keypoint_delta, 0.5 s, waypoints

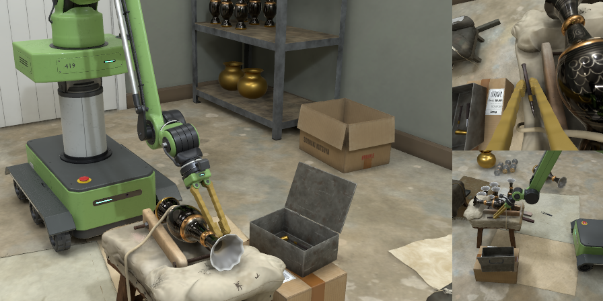R -10 686 1236, 41 77 -49, -77 0 -64, 8. Camera 1026, 0 36 93, 100 -1 0

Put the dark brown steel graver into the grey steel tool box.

R500450500493499496505499506
